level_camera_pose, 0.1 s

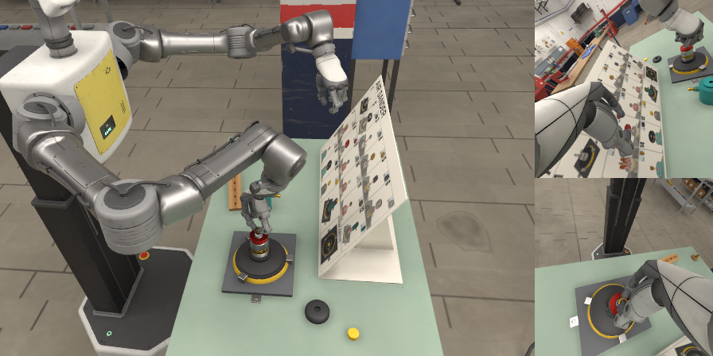R -57 778 686, 5 93 -37, -64 31 70, 3, tips 17 36 123, 19 62 123, 7 49 68, -11 46 60. L 150 656 1046, 0 100 0, -42 0 91, 15, tips 16 -29 122, 18 -72 124, 7 -47 80, -11 -44 71. Base. Camera 910, -3 66 75, 100 4 0
R486694421505593463436531570003t500500500i500500500m500500500r500500500 L537664511500600500458500591015t500500500i500500500m500500500r500500500 B500500500

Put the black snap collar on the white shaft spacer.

R486695421505593463436531570004t500499500m500499501 L537664511500600500458500591014
